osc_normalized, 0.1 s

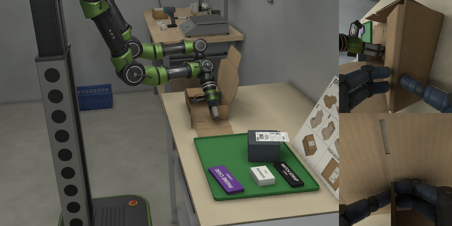R 566 -137 821, 19 2 -98, 6 100 3, 0, tips 0 -9 126, 12 5 127, -12 5 128. L 557 96 894, -2 -87 -50, 1 50 -87, 13, tips 0 16 129, 12 -14 131, -12 -14 130. Base. Camera 210 -1882 1589, 8 92 -38, 99 -11 -5

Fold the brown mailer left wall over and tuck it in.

[0.000, 0.000, 0.000, 0.000, 0.000, 0.000, 1.00, 0.000, 0.000, 0.000, 0.000, 0.000, 0.000, 0.000, 0.000, 0.000, 0.000, -0.001, -0.012, 0.000, 0.000, 0.000, 0.79, 0.000, 0.000, 0.000, 0.000, 0.000, 0.000, 0.000, 0.000, 0.000, 0.000, 0.000, 0.000]
